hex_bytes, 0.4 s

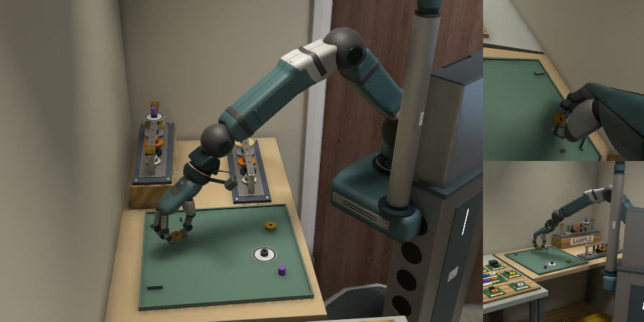R -146 797 1063, 0 100 0, -89 0 -46, 20, tips 15 30 125, 24 64 126, 6 65 125. Base. Camera 1641, 0 49 87, 100 0 0

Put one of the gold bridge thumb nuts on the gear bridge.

4DC50E7127F080B95BF248008008007F57E67EE8017ED7F3800800800
